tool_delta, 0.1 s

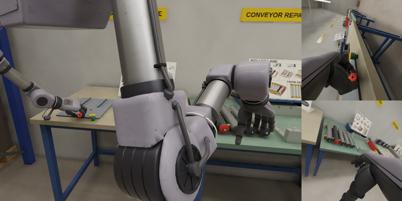R 301 278 495, 0 100 0, 71 0 71, 96, tips 15 -12 123, 26 105 124, 5 106 125, -16 106 122, -40 102 103. L -386 419 922, 6 75 66, -98 18 -12, 20, tips 15 -29 124, 22 -64 125, 5 -64 125, -12 -42 57, -28 -39 52. Base. Camera 444, 1 33 94, 100 -2 0

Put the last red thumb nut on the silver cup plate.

R500500500t500500500i500500500m500500500r500500500l500500500 L489489492490501489485t501485496i499508498m500508497r500500499l500500500 B500500500
